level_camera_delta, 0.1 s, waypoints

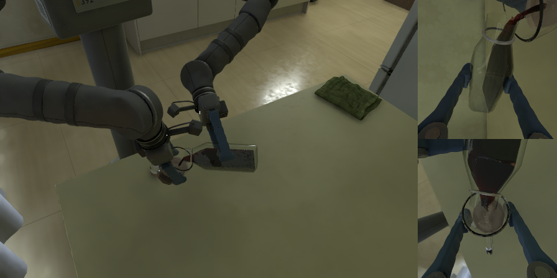R -74 582 449, 21 95 25, 29 18 -94, 66. L 51 542 440, 29 35 -89, -1 93 36, 56. Camera 703, 2 73 68, 100 -2 0

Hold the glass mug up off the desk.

R500499500500500500493 L500500501499499501496
